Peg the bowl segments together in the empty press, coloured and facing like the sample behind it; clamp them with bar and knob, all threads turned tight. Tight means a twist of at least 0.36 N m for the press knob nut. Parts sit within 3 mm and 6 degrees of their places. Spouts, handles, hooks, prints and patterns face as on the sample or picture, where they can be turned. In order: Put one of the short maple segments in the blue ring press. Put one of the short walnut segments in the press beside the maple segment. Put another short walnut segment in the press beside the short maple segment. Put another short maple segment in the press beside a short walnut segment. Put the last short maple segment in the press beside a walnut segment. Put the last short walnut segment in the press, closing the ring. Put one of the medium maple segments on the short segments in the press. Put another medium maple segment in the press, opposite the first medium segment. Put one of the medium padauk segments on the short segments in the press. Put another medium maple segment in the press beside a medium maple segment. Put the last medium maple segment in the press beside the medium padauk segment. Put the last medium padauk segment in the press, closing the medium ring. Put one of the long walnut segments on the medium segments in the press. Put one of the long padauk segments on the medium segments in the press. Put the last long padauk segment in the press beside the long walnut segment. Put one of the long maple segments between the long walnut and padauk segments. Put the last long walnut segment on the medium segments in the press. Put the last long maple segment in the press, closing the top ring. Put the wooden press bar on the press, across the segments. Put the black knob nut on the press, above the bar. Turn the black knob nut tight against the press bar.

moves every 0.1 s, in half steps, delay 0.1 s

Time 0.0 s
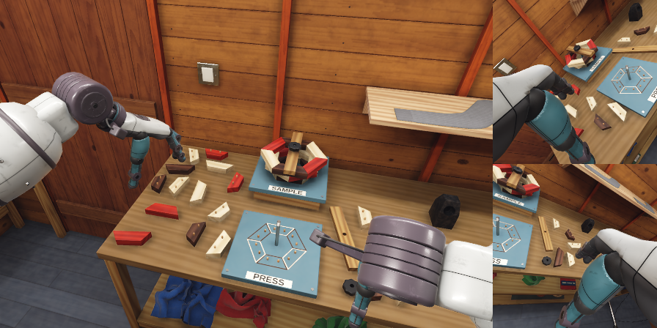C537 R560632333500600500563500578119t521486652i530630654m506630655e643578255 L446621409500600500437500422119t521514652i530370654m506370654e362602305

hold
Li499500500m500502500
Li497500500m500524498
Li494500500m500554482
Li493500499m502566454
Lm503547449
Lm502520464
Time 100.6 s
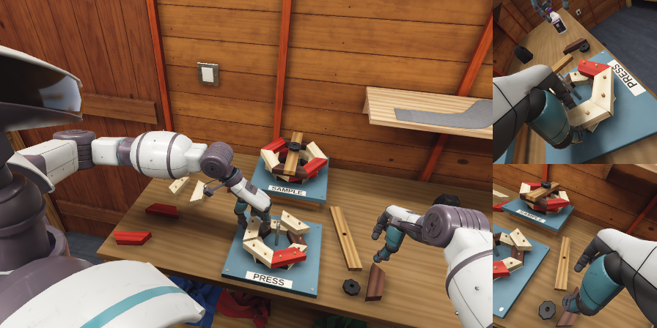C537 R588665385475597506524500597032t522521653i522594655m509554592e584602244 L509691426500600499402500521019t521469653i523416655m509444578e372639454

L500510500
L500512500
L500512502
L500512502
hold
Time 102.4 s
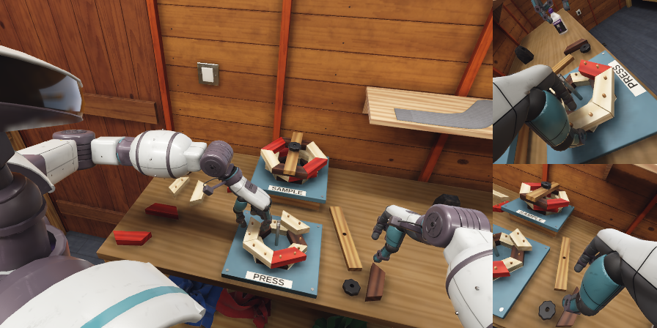C537 R588665385475597506524500597032t522521653i522594655m509554592e584602244 L508689426500600499402500521028t521476653i522410655m509445581e372639454

L442468556491506502500i499498500m500501509e442460503
L429486572489506502500m500500506e431468497
L422502579489506502500
L424506579489506504500m500499502
L426508577489506504500
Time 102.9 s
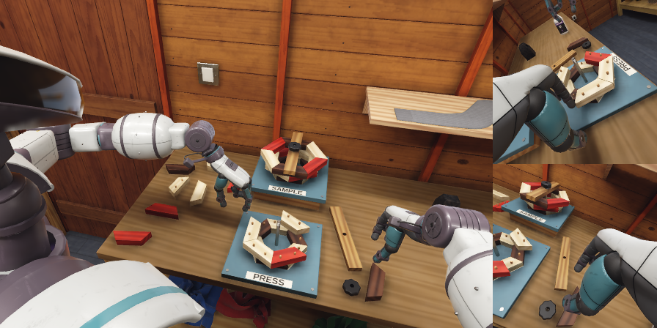C537 R588665385475597506524500597032t522521653i522594655m509554592e584602244 L491683443498600491403500526032t521478653i521406655m509446592e357631454

L426512577491506504500
L424516577491506504500
L426512577489506504500e469486492
L426512577489506504500e475486493
L426512577491506504500e481490494
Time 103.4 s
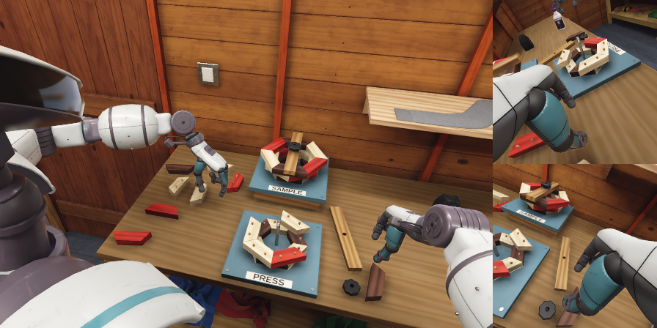C537 R588665385475597507524500597032t522521653i522594655m509554592e584602244 L471686464495598482405501532032t521478653i521406655m509445593e344627451

L424516577491506506500
L426516576491506506500
L426516576491506506500
L426518576493506507500
L433522573493506505500e513500507
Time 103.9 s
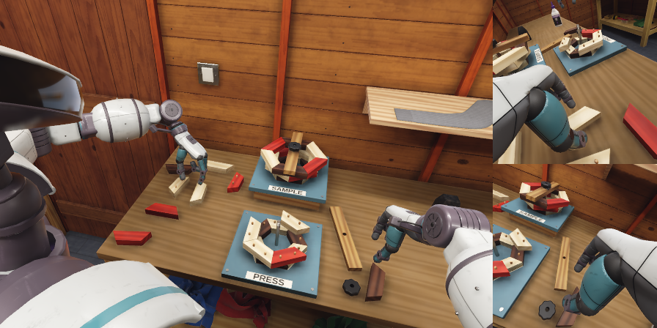C537 R588665385475597506524500597032t522521653i522594655m509554592e584602244 L450690485490596473407501537032t521478653i521406655m509445593e341627450

L441526564493504505500e519502508
L459528543495504505500e519506506
L479524524
L492516509
hold
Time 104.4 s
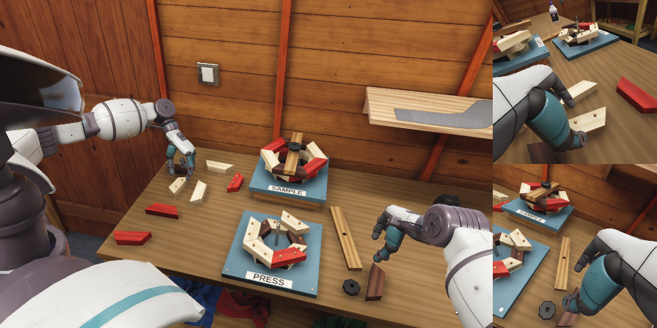C537 R588665385475597506524500597032t522521653i522594655m509554592e584602244 L438696497487594469408501540032t521478653i521406655m509445593e345628451

hold
hold
L500502500
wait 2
L500502500
hold
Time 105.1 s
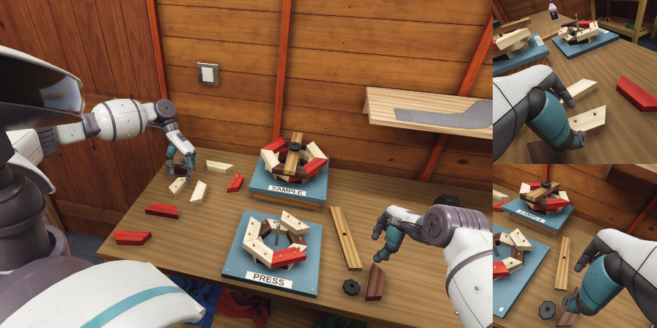C537 R588665385475597506524500597032t522521653i522594655m509554592e584602244 L438696497486594469408500540032t521478653i521406655m509445593e345628451

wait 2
L499508496t500499500i500501500
L496518491t501495500i501505500m500500499
L494526489t500499500i500501500m500500501
L494528491t500497500i500504500m499500500
L496526491t500501500i500499500m500500501
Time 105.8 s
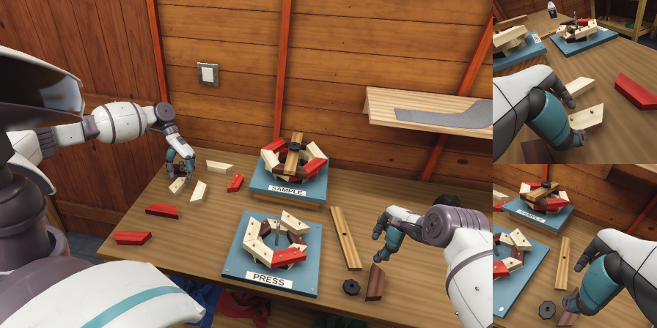C537 R588665385475597506524500597032t522521653i522594655m509554592e584602244 L437700496486594469408500540028t522476653i522408655m509445592e344629451

L495522493498500500500
L499512496
hold
hold
L500500500
